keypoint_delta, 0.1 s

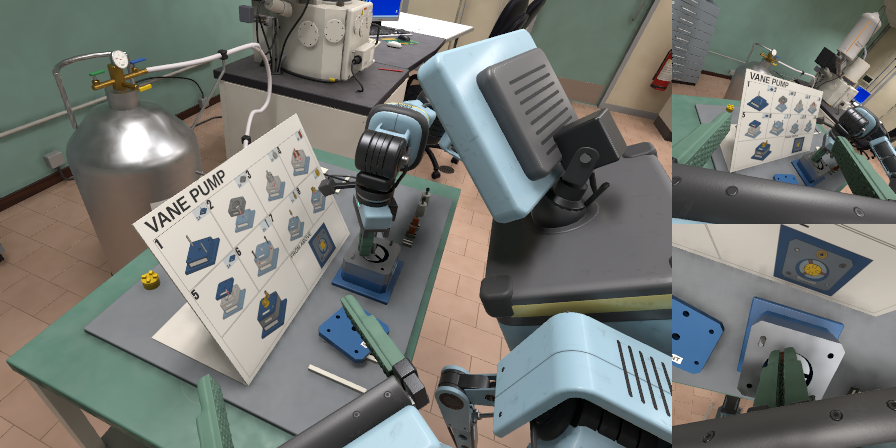R 100 500 561, 0 100 -1, -13 1 99, 4. L -16 257 163, -40 16 90, 85 -32 43, 110. Base. Camera 588, 5 62 78, 100 -9 0

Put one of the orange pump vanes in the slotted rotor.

R500500500502500487498500513 B500500500
